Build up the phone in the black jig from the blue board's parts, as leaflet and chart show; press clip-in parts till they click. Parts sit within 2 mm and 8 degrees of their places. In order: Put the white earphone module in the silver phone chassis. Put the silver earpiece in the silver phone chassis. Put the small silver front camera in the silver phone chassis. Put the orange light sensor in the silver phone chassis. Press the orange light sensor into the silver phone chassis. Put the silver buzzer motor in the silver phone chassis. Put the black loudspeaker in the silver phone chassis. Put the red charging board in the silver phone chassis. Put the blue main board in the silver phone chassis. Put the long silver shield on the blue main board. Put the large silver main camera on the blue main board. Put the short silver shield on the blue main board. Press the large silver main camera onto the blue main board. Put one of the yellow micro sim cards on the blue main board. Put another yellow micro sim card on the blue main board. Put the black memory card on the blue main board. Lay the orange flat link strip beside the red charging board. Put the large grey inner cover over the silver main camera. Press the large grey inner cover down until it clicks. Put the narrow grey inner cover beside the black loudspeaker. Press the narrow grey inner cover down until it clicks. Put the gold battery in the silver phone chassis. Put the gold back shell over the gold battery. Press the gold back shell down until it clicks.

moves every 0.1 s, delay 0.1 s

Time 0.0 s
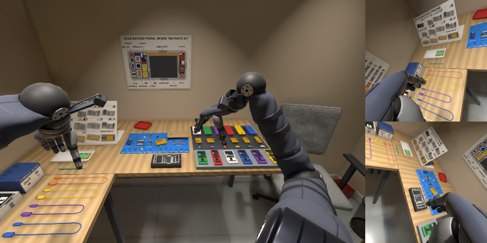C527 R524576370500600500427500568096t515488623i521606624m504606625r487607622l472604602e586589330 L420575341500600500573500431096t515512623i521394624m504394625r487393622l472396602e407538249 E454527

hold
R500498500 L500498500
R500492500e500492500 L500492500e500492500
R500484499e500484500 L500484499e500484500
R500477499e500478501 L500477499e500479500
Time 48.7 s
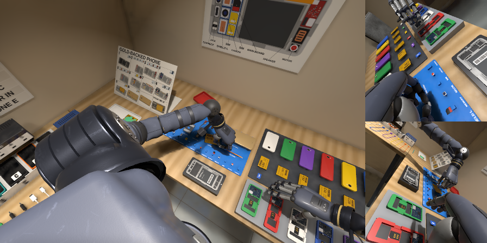C551 R591656282481597518430474566096t515488623i521606624m504606625r487607622l472604602e589617188 L543665344494600508416491554000t518465606i519446608m506456569r490459562l478460556e455615327 E551551

L458501469500497500500
L459501470500497500500
L460501471500496500500
L465504474499496501500
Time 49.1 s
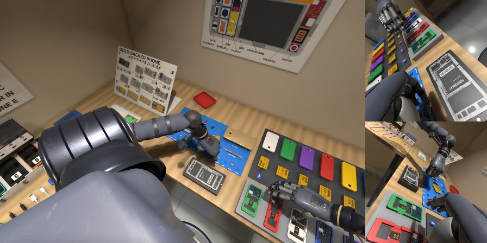C551 R591656282481597518430474566096t515488623i521606624m504606625r487607622l472604602e589617188 L525665331495600508414492550000t518465606i519446608m506456569r490459562l478460556e433612320 E551551

L471507479499497501500e471490482
L479512485500498500500
L486515490500498500500
L493515495
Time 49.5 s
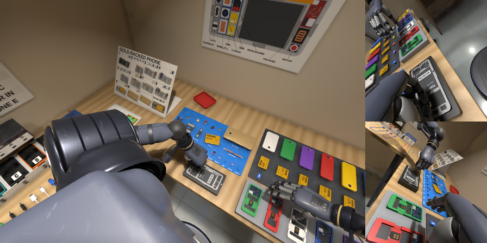C551 R591656282481597518430474566096t515488623i521606624m504606625r487607622l472604602e590617188 L512668321494600507411492545000t518465606i519446608m506456569r490459562l478460556e420607312 E551551

L497512498
L500507499
hold
hold
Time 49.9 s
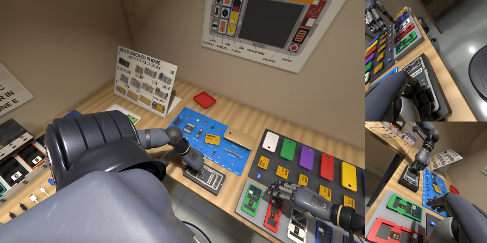C551 R591656282481597518430474566096t515488623i521606624m504606625r487607622l472604602e589617188 L511673320494600506411492544000t518465606i519446608m506456569r490459562l478460556e419608309 E551551

hold
hold
L498500500
L496500500
L495500499
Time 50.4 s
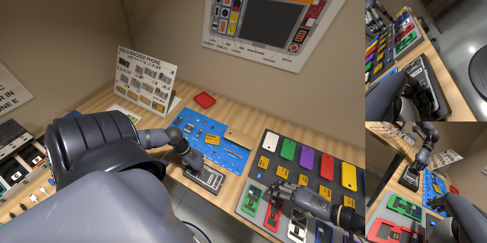C551 R591656282481597518430474566096t515488623i521606624m504606625r487607622l472604602e589617188 L510673320494600507411492544000t518465606i519446608m506456569r490459562l478460556e419607309 E551551

L496501499
hold
hold
hold
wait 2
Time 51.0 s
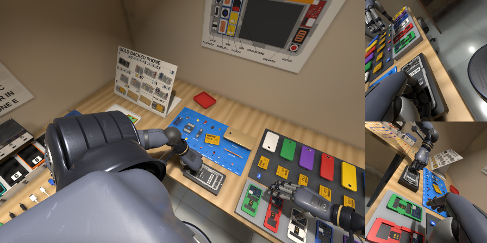C551 R591656282481597518430474566096t515488623i521606624m504606625r487607622l472604602e589617188 L509674320494600507411492544000t518465606i519446608m506456569r490459562l478460556e418607309 E551551

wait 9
L500499499
hold
hold
hold
hold
L499500501
L499501501
hold
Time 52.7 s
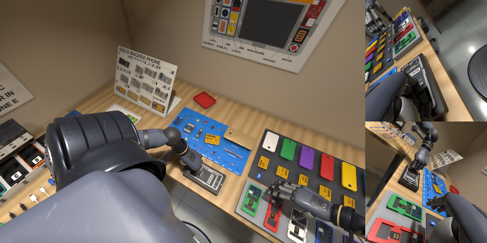C551 R591656282481597518430474566096t515488623i521606624m504606625r487607622l472604602e589617188 L509673320494600507411492544000t518465606i519446608m506456569r490459562l478460556e417606309 E551551

hold
hold
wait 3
L501500499
hold
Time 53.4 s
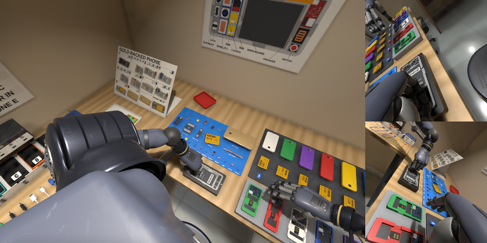C551 R591656282481597518430474566096t515488623i521606624m504606625r487607622l472604602e589617188 L509674320494600507411492544000t517465606i519446608m506456569r490459562l478460556e417606309 E551551

hold
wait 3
L500499500
hold
L499499500
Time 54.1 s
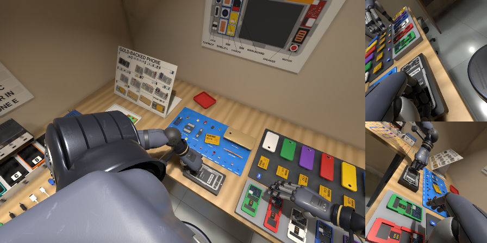C551 R591656282481597518430474566096t515488623i521606624m504606625r487607622l472604602e589617188 L509673319494600507411492544000t517465606i519446608m506456569r490459562l478460556e418607309 E551551

hold
hold
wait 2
Lt500499500i500501499
Lt501500500i500501500
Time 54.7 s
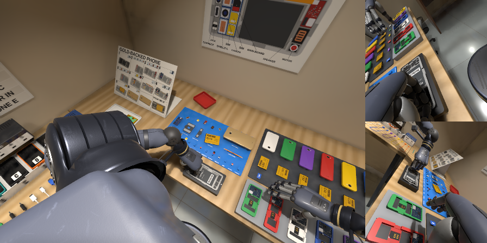C551 R591656282481597518430474566096t515488623i521606624m504606625r487607622l472604602e589617188 L509673319494600507411492544000t517465606i519446608m506456569r490459562l478460556e417606309 E551551

Lt500502500i500498500
Lt500503500i500497500
Lt499504500i499494500m500500501
Lt500501500i499495500m500500502r500500502l500500502
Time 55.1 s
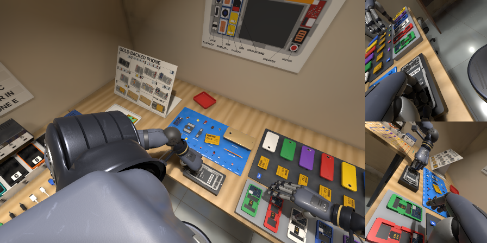C551 R591656282481597518430474566096t515488623i521606624m504606625r487607622l472604602e589617188 L509673319494600507411492544002t518467606i519444608m506457569r490459562l478460556e417606309 E551551

Lt500499500
Lm500500502r500501503l501501502
L500499500m500500502r500500502l501500501
L500498500m500500502r500500502l501500501
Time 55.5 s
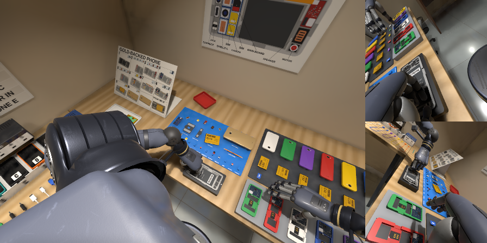C551 R591656282481597518430474566096t515488623i521606624m504606625r487607622l472604602e589617188 L509673319494600507411492544003t518467606i518440608m507457572r490460564l479461558e417606309 E551551

L500495500m500500502l500500501
L500492500
L500492500
hold
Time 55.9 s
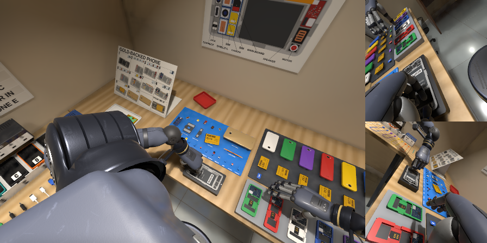C551 R591656282481597518430474566096t515488623i521606624m504606625r487607622l472604602e589617188 L509671319494600507411492544003t518467606i518439608m507457574r490460566l478461559e417606310 E551551

hold
hold
L500494503
L499488507499500500500
L498488517498500500500
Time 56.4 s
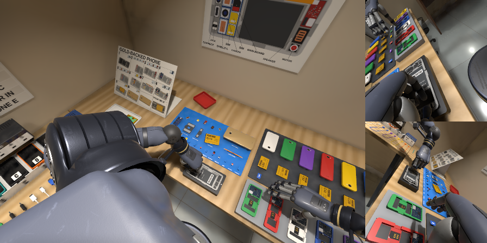C551 R591656282481597518430474566096t515488623i521606624m504606625r487607622l472604602e589617188 L509669320494600507411492544003t518467606i518439608m507457574r490460566l478461559e417605311 E551551

L496492527497500500500
L494495538496500500500e505494515
L493498544495500500500
L493499548496500499500
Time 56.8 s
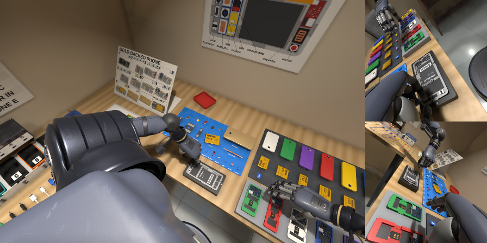C551 R591656282481597518430474566096t515488623i521606624m504606625r487607622l472604602e589617188 L507666330494600502411493545003t518467606i518439608m507457574r490460566l478461559e417601316 E551551

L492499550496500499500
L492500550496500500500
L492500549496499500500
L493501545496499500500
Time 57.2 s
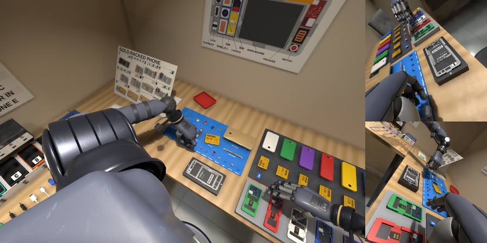C551 R591656282481597518430474566096t515488623i521606624m504606625r487607622l472604602e589617188 L504665351495600496411498545003t518467606i518439608m507457574r490460566l478461559e423600324 E551551

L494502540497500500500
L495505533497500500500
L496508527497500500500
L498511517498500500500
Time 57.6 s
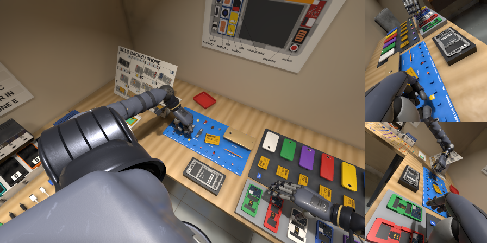C551 R591656282481597518430474566096t515488623i521606624m504606625r487607622l472604602e589617188 L501666368496599490410501544003t518467606i518439608m507457574r490460566l478461559e432601331 E551551

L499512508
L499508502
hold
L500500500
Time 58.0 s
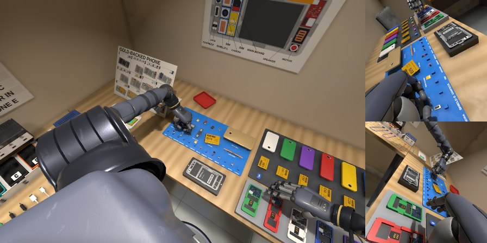C551 R591656282481597518430474567096t515488623i521606624m504606625r487607622l472604602e589617188 L500671373496599488410502545003t518467606i518439608m507457574r490460566l478461559e437603333 E551551

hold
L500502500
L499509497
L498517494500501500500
